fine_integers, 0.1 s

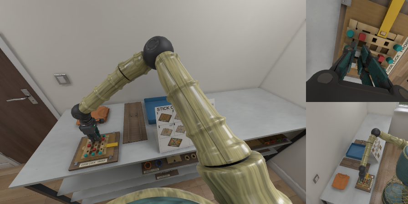R 621 234 911, 0 1 -100, -100 8 0, 14. Base. Camera 134 -23 1500, 77 -21 -60, -27 -96 0
62053,23361,91057,-21212,23032,73,1429,0,0,0

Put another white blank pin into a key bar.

62071,23352,90338,-21202,23030,60,42,1,3,0
